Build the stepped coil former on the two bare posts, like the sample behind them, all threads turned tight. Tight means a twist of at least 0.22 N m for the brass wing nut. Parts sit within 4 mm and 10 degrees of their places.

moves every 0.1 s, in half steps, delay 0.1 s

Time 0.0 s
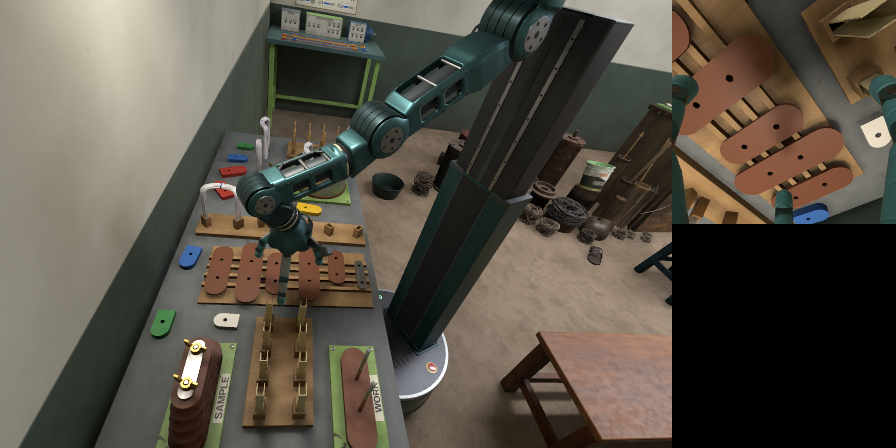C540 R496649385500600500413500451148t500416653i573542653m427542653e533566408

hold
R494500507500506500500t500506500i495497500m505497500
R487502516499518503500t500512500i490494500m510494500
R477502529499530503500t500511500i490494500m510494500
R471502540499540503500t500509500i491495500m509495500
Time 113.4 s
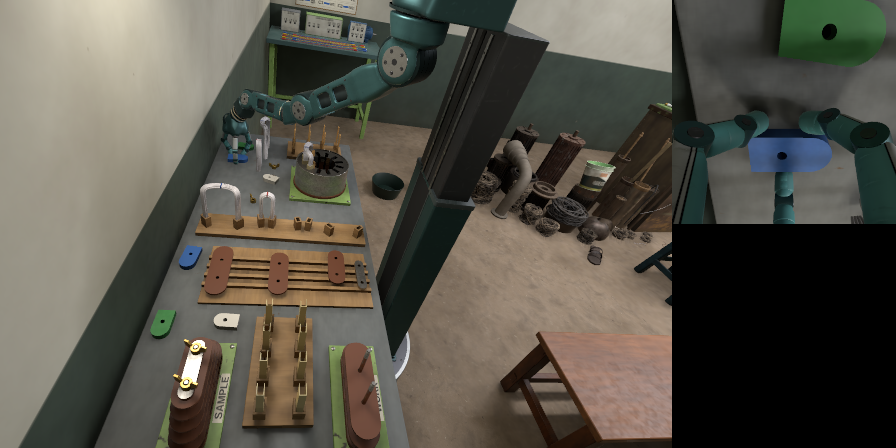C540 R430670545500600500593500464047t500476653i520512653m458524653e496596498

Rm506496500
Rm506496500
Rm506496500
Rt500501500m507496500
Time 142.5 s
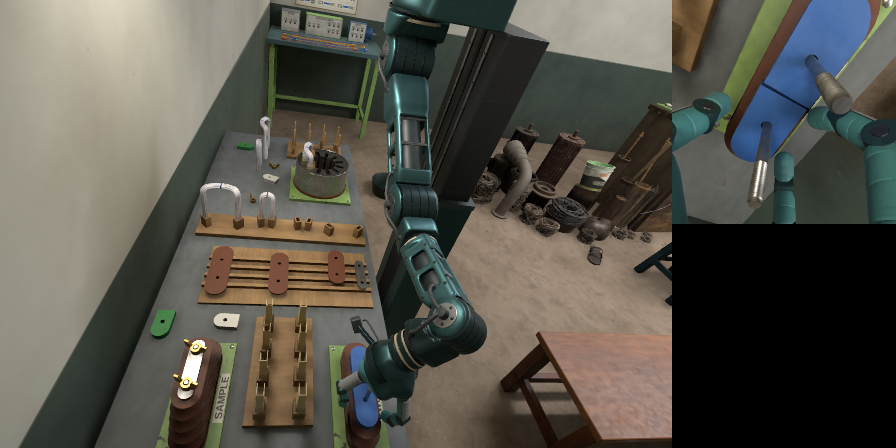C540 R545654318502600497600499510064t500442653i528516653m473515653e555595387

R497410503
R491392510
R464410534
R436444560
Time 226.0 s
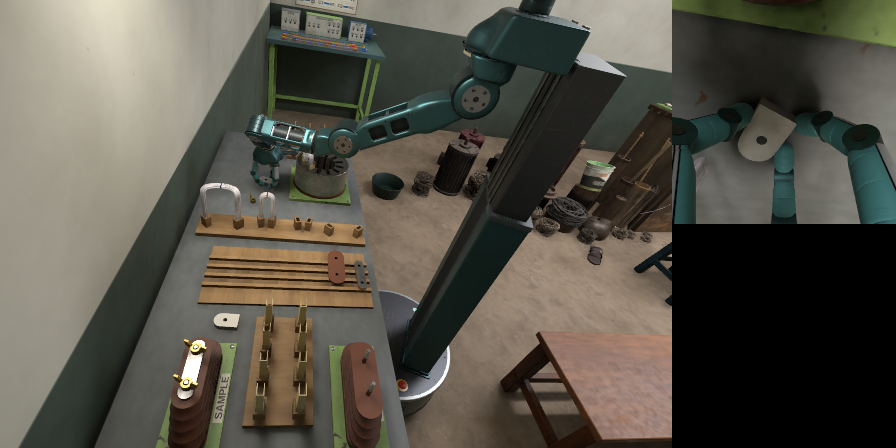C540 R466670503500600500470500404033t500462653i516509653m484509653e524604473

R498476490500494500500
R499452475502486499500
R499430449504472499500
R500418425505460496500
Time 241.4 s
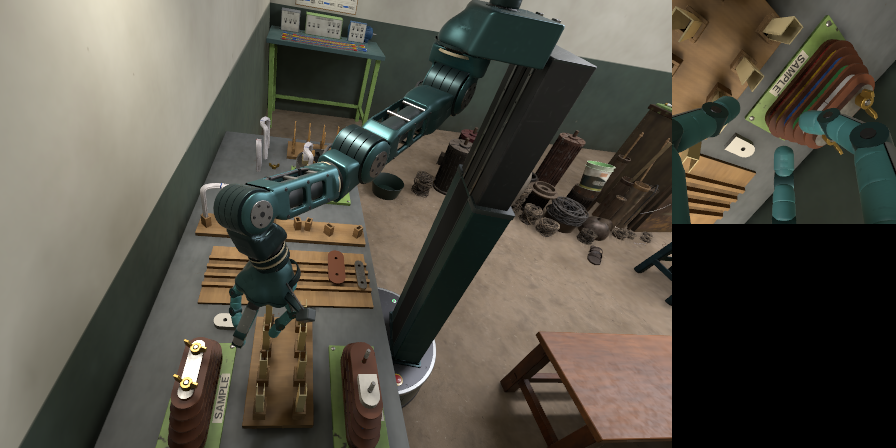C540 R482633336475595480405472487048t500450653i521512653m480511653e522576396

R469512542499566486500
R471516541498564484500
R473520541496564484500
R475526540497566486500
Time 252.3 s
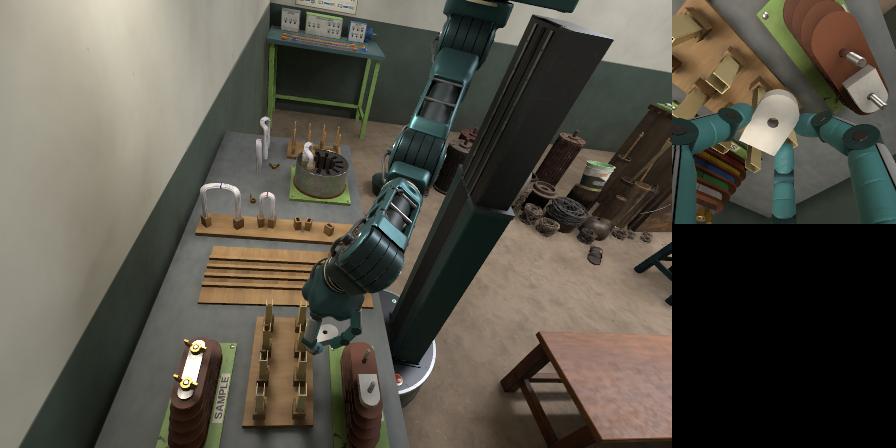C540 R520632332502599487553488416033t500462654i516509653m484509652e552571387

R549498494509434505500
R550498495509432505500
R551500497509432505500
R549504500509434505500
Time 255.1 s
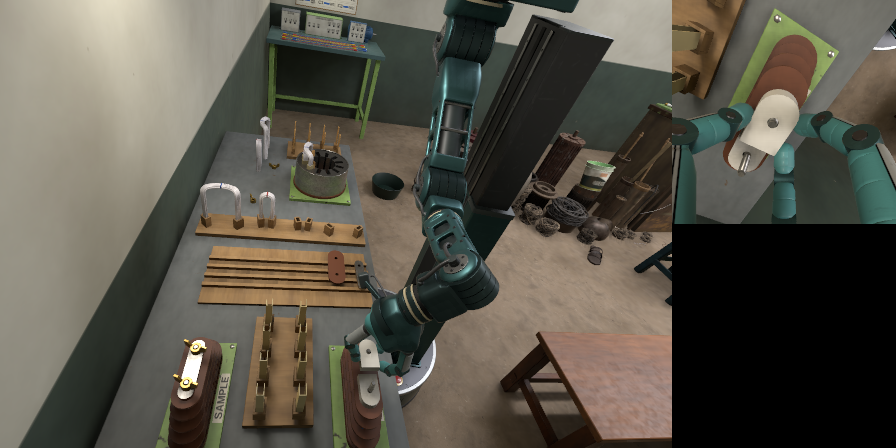C540 R543641331497600503600503507033t500462654i516509653m484509652e570590396

R500510500
hold
hold
hold
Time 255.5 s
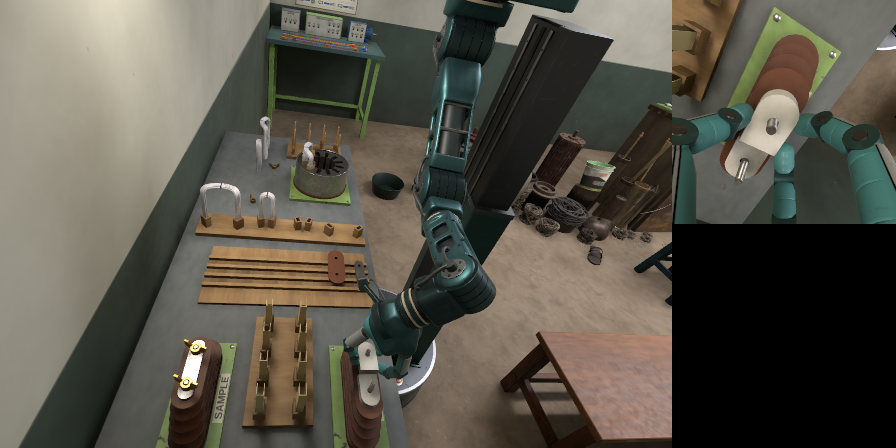C540 R543643331497600503600503508033t500462654i516509653m484509652e570590396

R499498503
hold
R499504503
R500510500
R500516500
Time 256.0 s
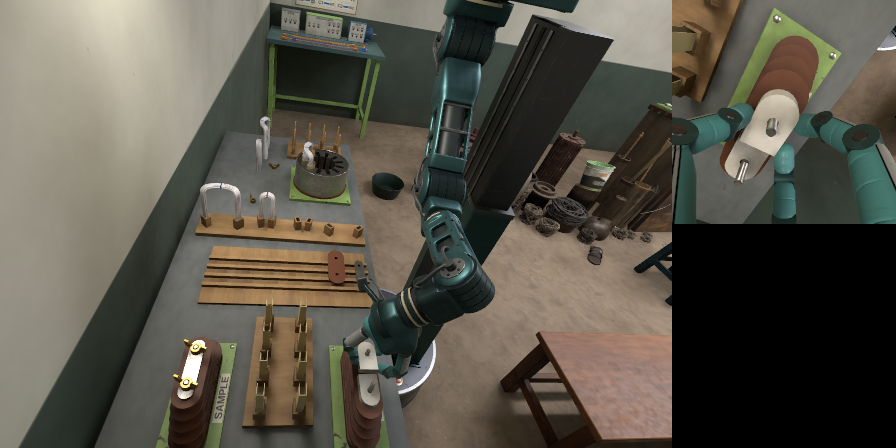C540 R543644332497600503600503507033t500462654i516509653m484509652e570590397

R500516500
hold
hold
hold
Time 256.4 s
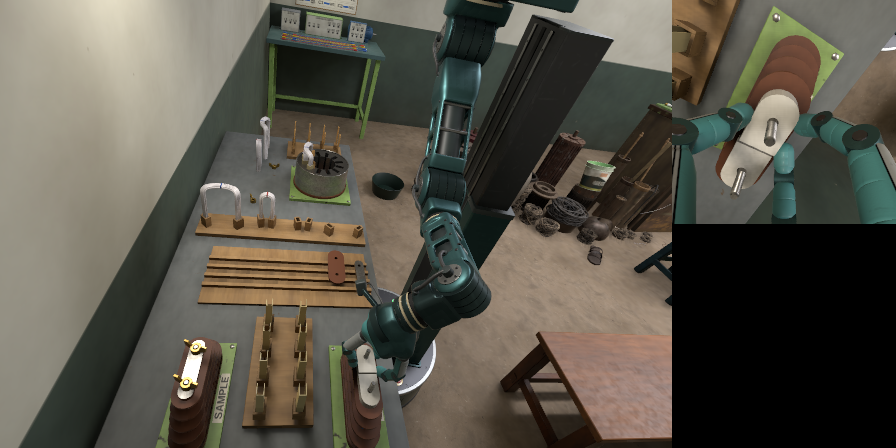C540 R543646332497600503600503508033t500462654i516509653m484509652e570590397

Rt500492501i503501500m497501500
Rt500490501
Rt500490501
Rt500493500i503501500m497501500
Rt500496499
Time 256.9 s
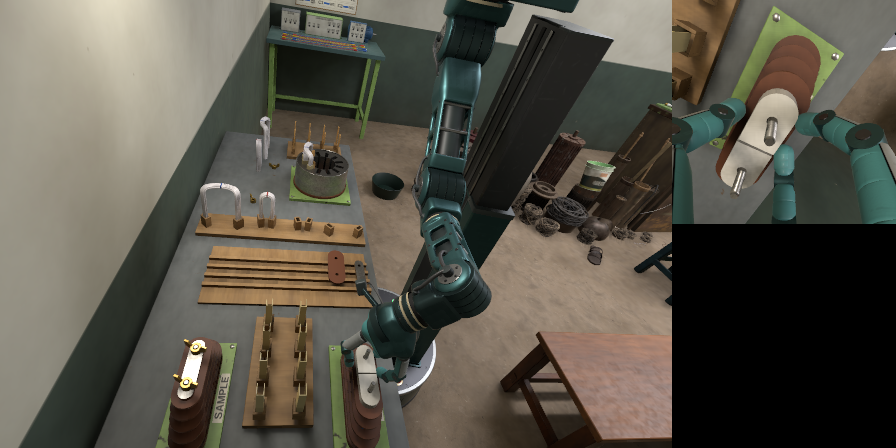C540 R543646332497600503600503508043t500452655i518510653m482510652e570590397

Rt500497498i503501499m497501499
Rt500498498m497502499
Ri503502499m496502500
Ri504502500m495503501
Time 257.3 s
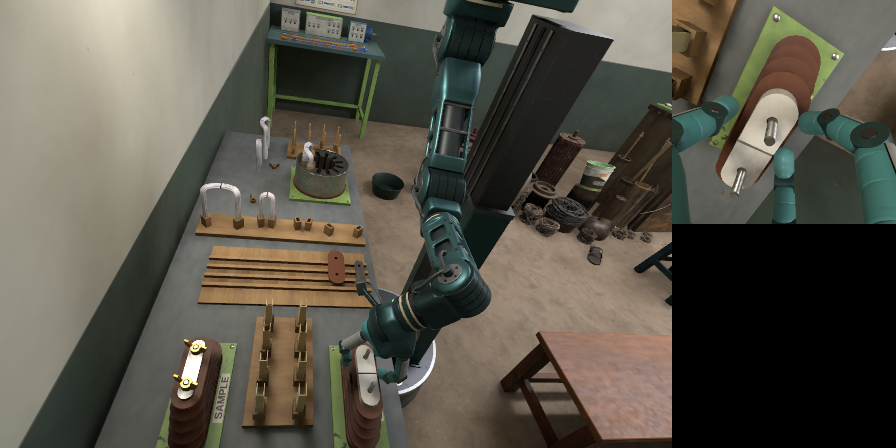C540 R543646332497600503600503508050t500448653i520512652m479512651e570590397

Ri504502501m495503501
Ri505503501m495503501
hold
R500496500i504502500
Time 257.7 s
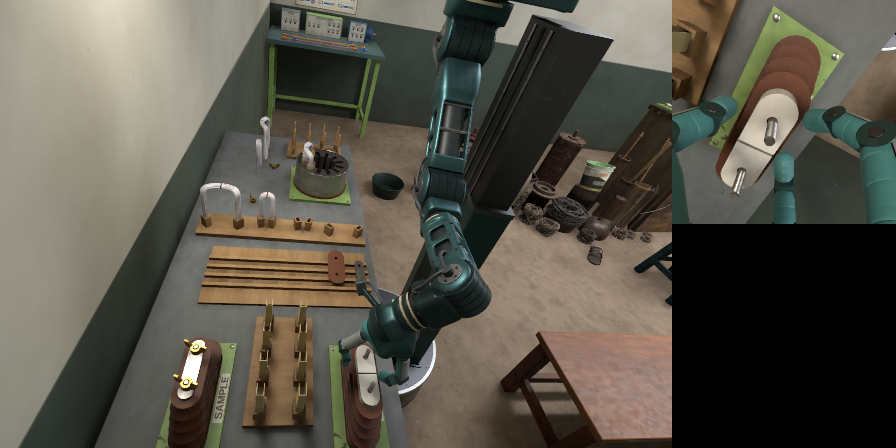C540 R543646332497600503600503508058t500448652i525515652m473515652e570590397

R500474500
R500452504
R495442532
R493450563
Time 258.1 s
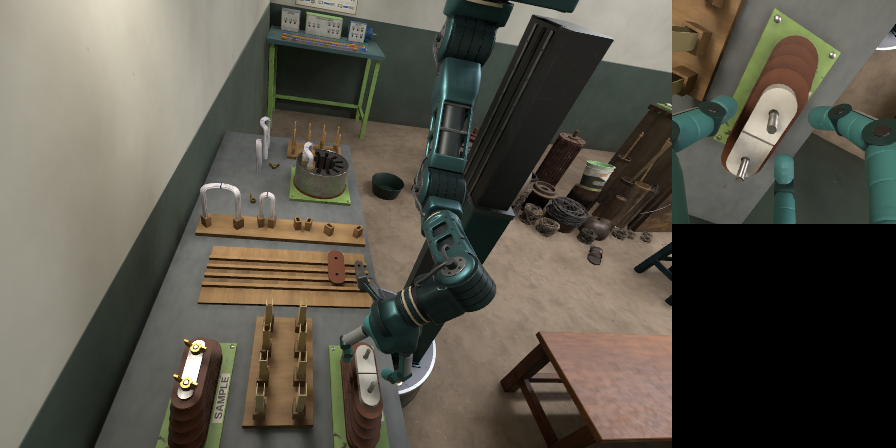C540 R543639332497600502600503508061t500448652i528516652m472516652e570592398

R489476592
R486500607499500498500
R485516614
R487520613
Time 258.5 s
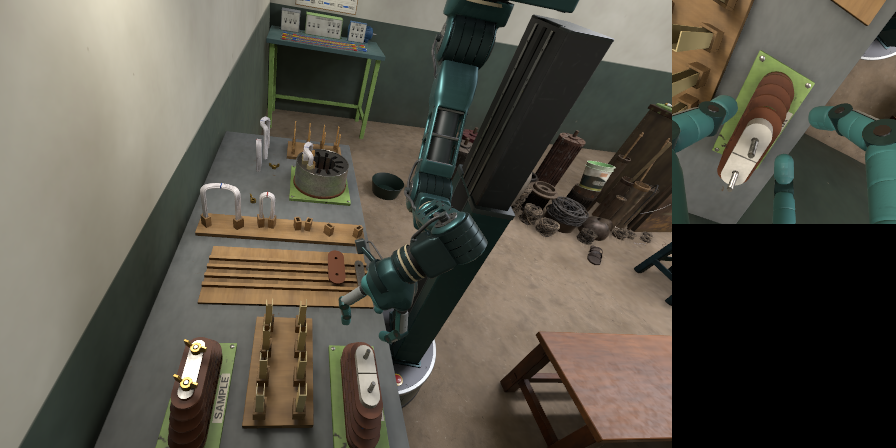C540 R540635352498600501600502507061t500448652i528516652m472516652e570604415

R488522612
R488524610499500498500
R486524611
R486522611
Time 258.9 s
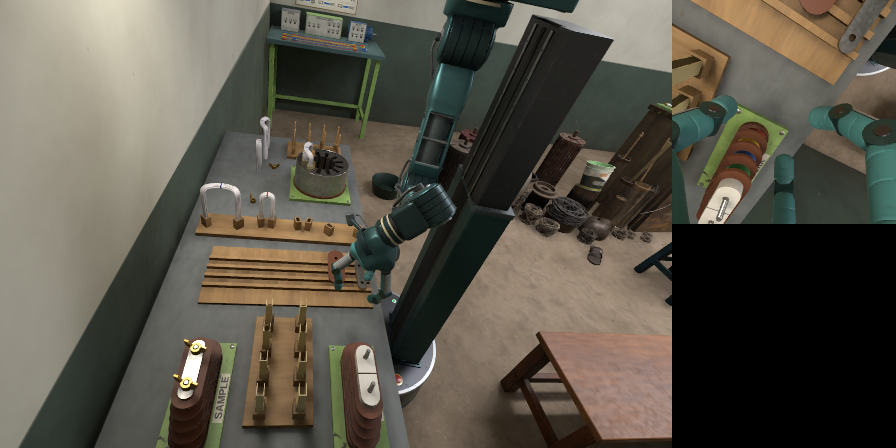C540 R537640376499600500600501507061t500448652i528516652m472516652e571613436

R485526609
R486530607501502497500
R487540602
R487548593500500500500
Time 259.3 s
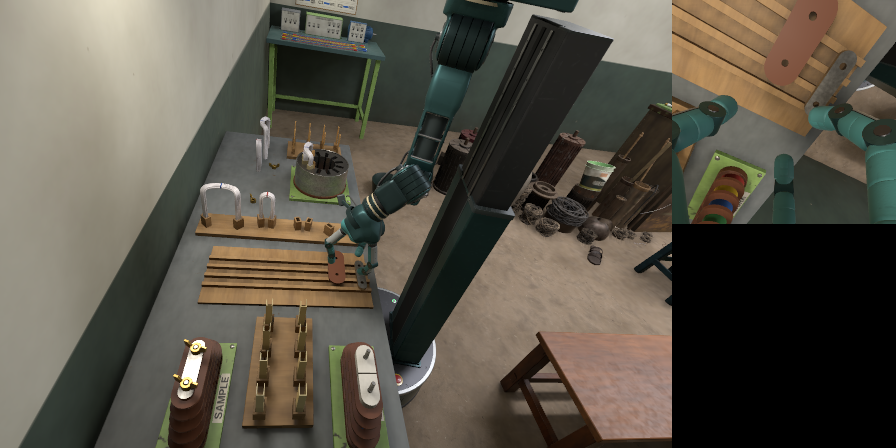C540 R534645399500600500600500507061t500448652i528516652m472516652e577616457

R492548568
R498542538
R499526513500500500500
hold
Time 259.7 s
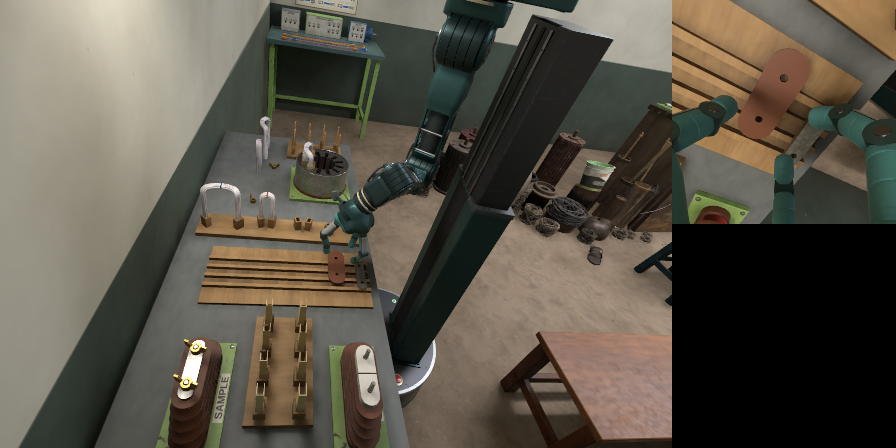C540 R533655412500600500600500507061t500448652i528516652m472516652e583616467

hold
R500500500
R500504500
R500528500
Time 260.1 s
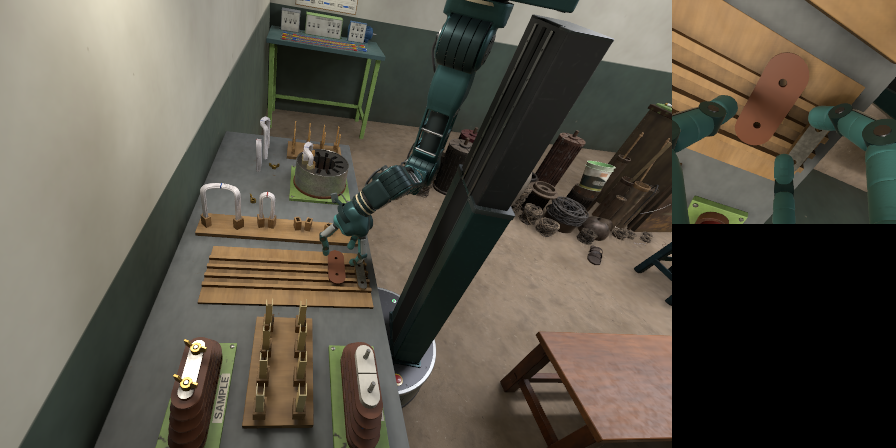C540 R533655411500600500600500507061t500448652i528516652m472516652e583616467

R500552500
R500552500
R500536500
R500524500
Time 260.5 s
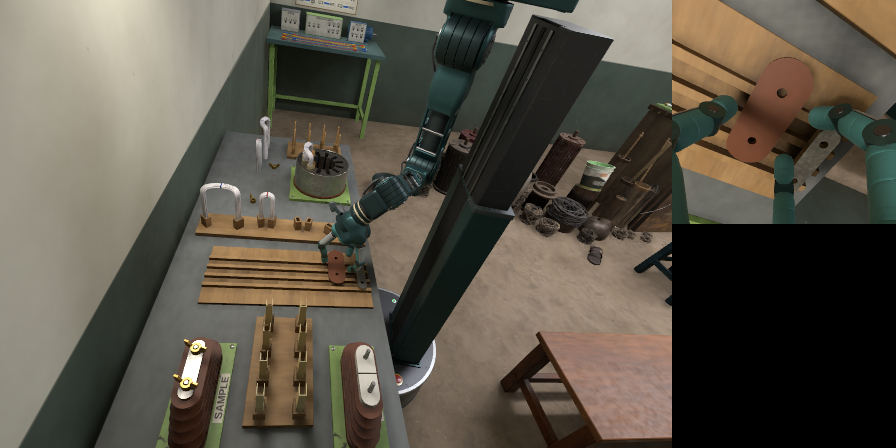C540 R533665411500600500600500507061t500448652i528516652m472516652e584616469

R500518500
R500510500
R500504500
hold
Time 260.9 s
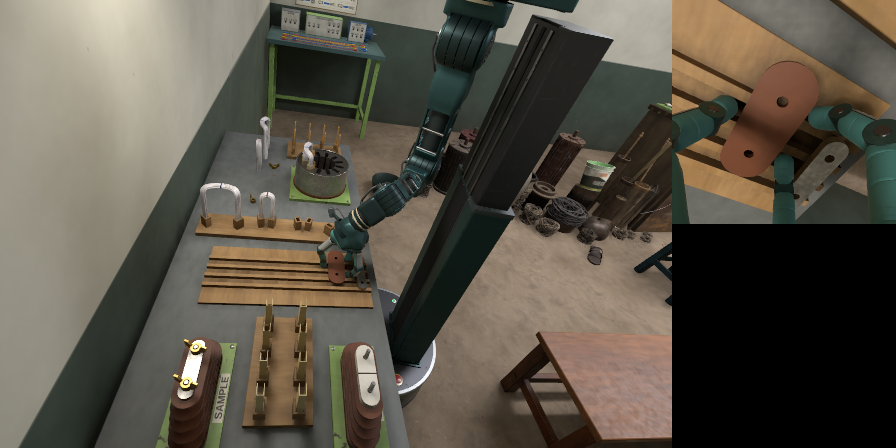C540 R533668411500600500600500507061t500448652i528516652m472516652e584616469

hold
Rt500508500
hold
Rt500508500
Rt500507500
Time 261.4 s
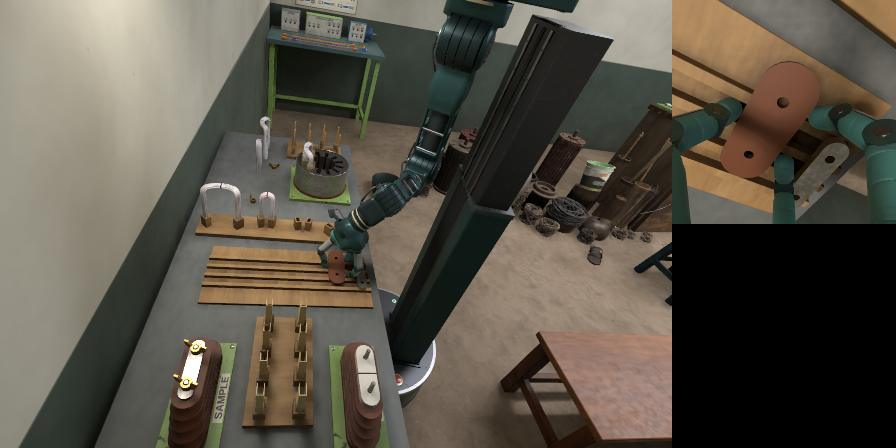C540 R533668411500600500600500507057t500454652i528516652m472516652e584616469

Rt500507500
Rm499501500
Ri500500501
Rm499501500
hold
Ri498499500
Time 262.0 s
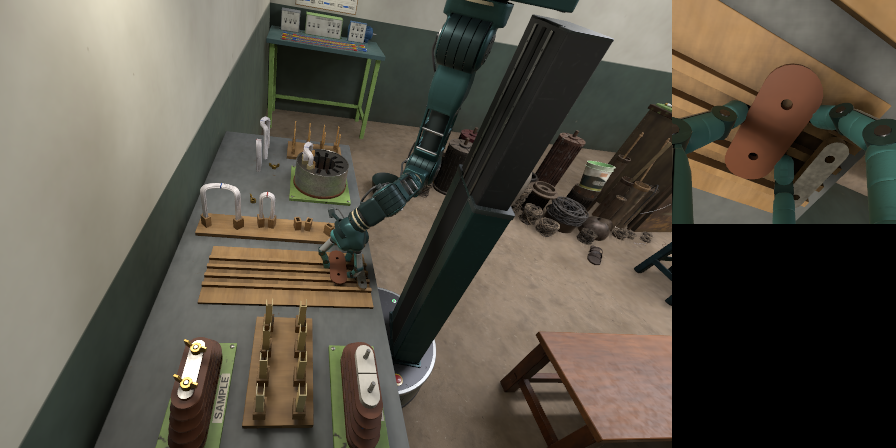C540 R533668411500600500600500507056t500458653i529517653m471517653e584616469

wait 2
R501472497
R502444488
R504424460
R508418432
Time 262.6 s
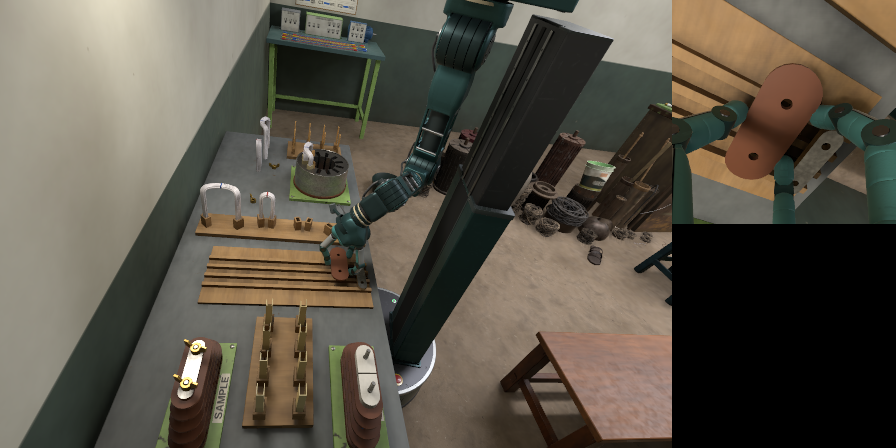C540 R533660410500600500600500507057t500458653i529517653m471517653e582616465

R509426408
R510438395
R512450390
R514456389
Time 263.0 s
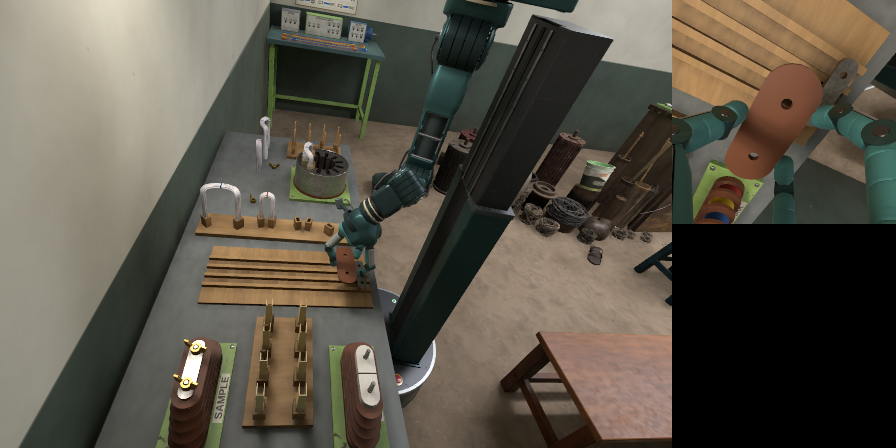C540 R535645390500600500600500507057t500458653i529517653m471517653e573615444

R513458387
R512458388
R512460388
R513462387
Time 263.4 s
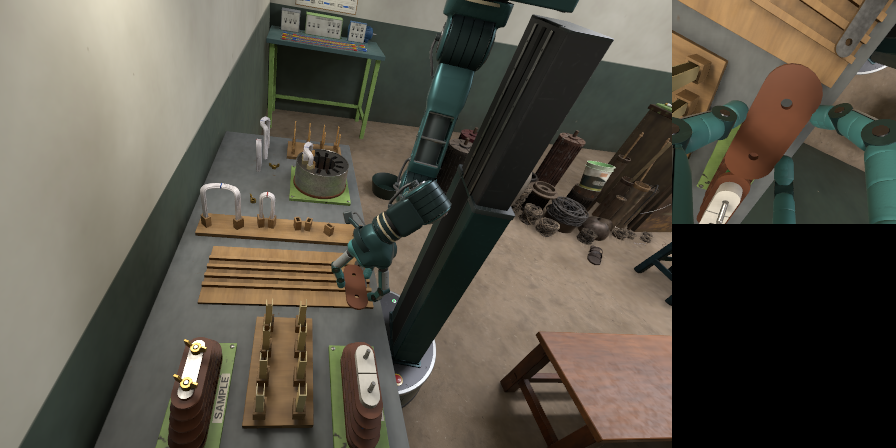C540 R538636366500600500600500507057t500458653i529517653m470517653e569607421

R513462385
R513468385
R513486385
R513504392
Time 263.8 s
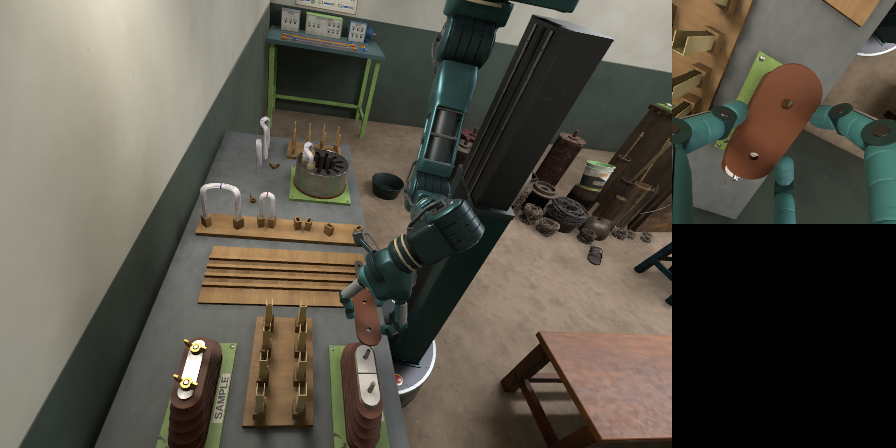C540 R541629341500600501600500507057t500458653i529517653m470517653e569593400

R508526424
R504538462
R502530488
hold
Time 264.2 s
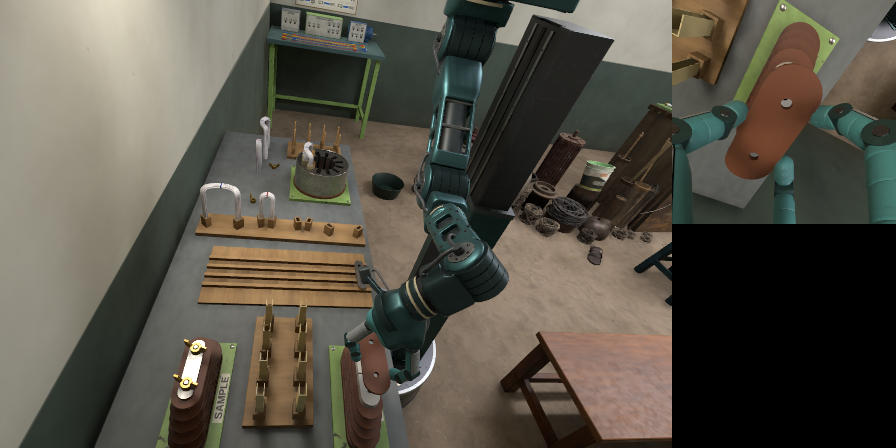C540 R543635327500600501600500507057t500458653i529517653m470517653e569585393

hold
hold
hold
hold
